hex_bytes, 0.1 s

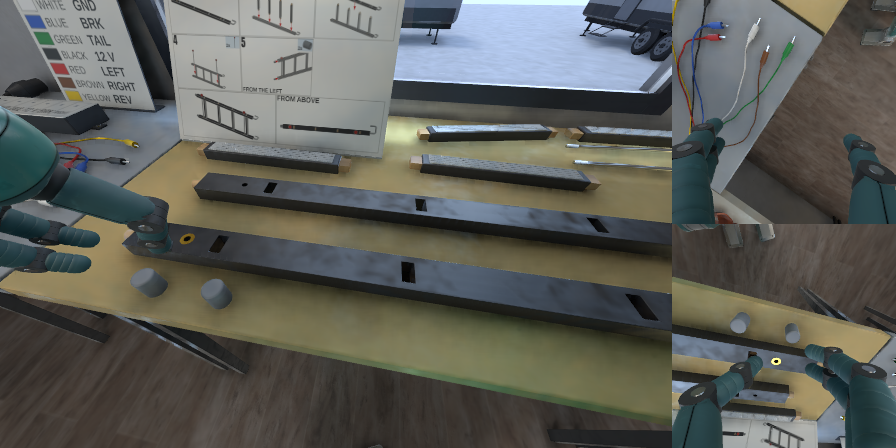R -189 154 115, -6 96 27, -99 -3 -14, 46, tips 0 -32 146, 12 31 146, -12 31 147. L -544 79 107, -11 98 18, 33 21 -92, 126, tips 0 75 145, 12 -74 147, -12 -74 147. Base. Head -15 48. Camera 241, 0 74 67, 100 0 0

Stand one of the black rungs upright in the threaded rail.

7887CD8167FE80F8D0A068007F4800800800800800800800800800800800800800000800800800800800800800800800800800800800800
